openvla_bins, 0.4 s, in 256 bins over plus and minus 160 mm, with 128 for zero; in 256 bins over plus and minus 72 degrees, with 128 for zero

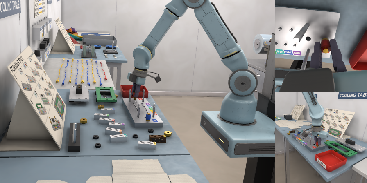R -8 13 1514, -19 96 21, -48 -28 83, 17. Base. Camera 480, 7 -96 -27

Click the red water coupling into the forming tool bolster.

127 137 131 128 128 128 1 128 128 128
